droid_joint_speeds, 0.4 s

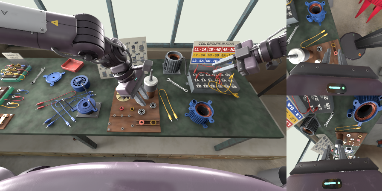R joints 134 78 -124 104 -59 35 38, 510 -285 255, 28 61 -74, -96 10 -28, 24. L joints 133 33 -127 121 -32 34 -103, 379 7 201, -16 -45 -88, -94 33 0, 23. Torso joints 637. Base. Head 2 55. Camera 127 0 589, 58 2 -82, 4 -100 0

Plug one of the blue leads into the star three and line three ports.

[0.00, 0.00, 0.00, -0.01, 0.00, 0.01, -0.01, 0.78, 0.00, -0.01, 0.01, -0.01, 0.00, 0.00, 0.01, 0.79, 0.000, -0.008, 0.316, 0.000, 0.00, 0.00]
